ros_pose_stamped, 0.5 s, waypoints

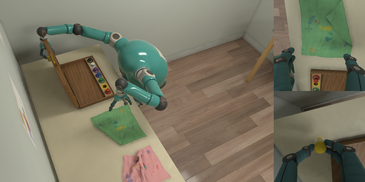R 663 -335 94, 2 12 -99, -98 18 0, 23, tips 0 -20 145, 12 21 146, -12 19 146. L 369 389 157, -1 0 -100, 100 -1 -1, 126, tips 0 75 145, 12 -74 147, -12 -74 147. Base. Camera 828 1258 1554, -35 -52 -78, -88 47 8
right_pose: {position: {x: 0.6631, y: -0.3347, z: 0.0942}, orientation: {x: -0.639, y: 0.766, z: 0.041, w: 0.049}}
right_gripper: {position: 0.0227}
right_thumb: {thumb_x: 0.0000, thumb_y: -0.0198, thumb_z: 0.1450}
right_index: {index_x: 0.0115, index_y: 0.0205, index_z: 0.1465}
right_middle: {middle_x: -0.0115, middle_y: 0.0195, middle_z: 0.1462}
left_pose: {position: {x: 0.3685, y: 0.3890, z: 0.1568}, orientation: {x: -0.711, y: -0.703, z: 0.005, w: 0.003}}
left_gripper: {position: 0.1261}
left_thumb: {thumb_x: 0.0000, thumb_y: 0.0751, thumb_z: 0.1454}
left_index: {index_x: 0.0115, index_y: -0.0741, index_z: 0.1465}
left_middle: {middle_x: -0.0115, middle_y: -0.0741, middle_z: 0.1465}
base: {forward: 0.0000, left: 0.0000, turn_left: 0.000}

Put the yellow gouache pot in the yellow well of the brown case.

right_pose: {position: {x: 0.5496, y: -0.3212, z: 0.1075}, orientation: {x: -0.629, y: 0.775, z: 0.042, w: 0.049}}
right_gripper: {position: 0.0077}
right_thumb: {thumb_x: 0.0000, thumb_y: -0.0077, thumb_z: 0.1410}
right_index: {index_x: 0.0115, index_y: 0.0105, index_z: 0.1435}
right_middle: {middle_x: -0.0115, middle_y: 0.0104, middle_z: 0.1432}
left_pose: {position: {x: 0.3684, y: 0.3886, z: 0.1569}, orientation: {x: -0.711, y: -0.703, z: 0.005, w: 0.003}}
base: {forward: -0.0003, left: 0.0002, turn_left: 0.000}
